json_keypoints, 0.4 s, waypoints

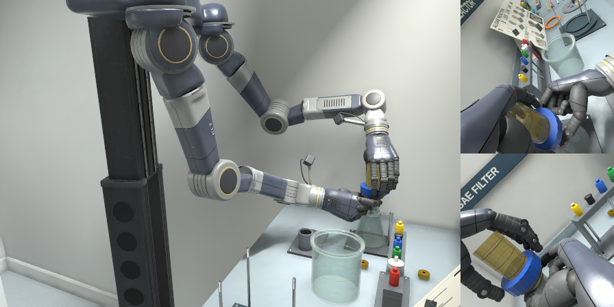R 537 102 143, 82 55 -18, 56 -83 0, 21, tips 14 22 124, 15 71 125, 6 45 63, -10 43 56, -22 41 51. L 539 104 184, 0 0 -100, -5 100 0, 71, tips 16 -4 125, 22 -89 126, 4 -90 126, -12 -85 122, -27 -86 109. Base. Camera 337 -881 555, -19 94 -28, 98 19 -4
{"right": {"points": [438.8, 35.9, 163.7, 525.6, 118.6, 142.5, 548.2, 85.0, 142.5], "thumb": [14.2, 22.4, 124.0], "index": [14.8, 71.3, 124.6], "middle": [6.3, 44.6, 63.2], "ring": [-9.7, 43.1, 55.6], "little": [-22.0, 41.5, 50.7]}, "left": {"points": [538.6, 103.8, 303.7, 536.3, 149.5, 183.8, 540.9, 58.7, 183.5], "thumb": [15.6, -3.9, 124.6], "index": [21.9, -89.4, 125.8], "middle": [3.8, -90.1, 125.9], "ring": [-12.2, -84.7, 121.7], "little": [-27.3, -86.0, 109.2]}, "base": [0.0, 0.0, 0.000]}

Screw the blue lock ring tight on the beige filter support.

{"right": {"points": [439.9, 35.5, 163.6, 531.0, 111.7, 142.4, 545.1, 90.7, 142.3], "thumb": [15.4, 38.0, 120.5], "index": [16.6, 58.0, 121.7], "middle": [6.4, 44.6, 63.1], "ring": [-9.8, 43.4, 55.6], "little": [-21.7, 41.5, 50.6]}, "left": {"points": [539.4, 101.3, 304.3, 498.6, 131.2, 184.5, 579.1, 71.6, 184.2], "thumb": [14.8, 0.9, 124.6], "index": [20.9, -93.7, 125.8], "middle": [3.9, -94.3, 125.8], "ring": [-12.2, -95.0, 121.6], "little": [-27.2, -93.3, 107.2]}, "base": [0.1, 0.0, 0.000]}
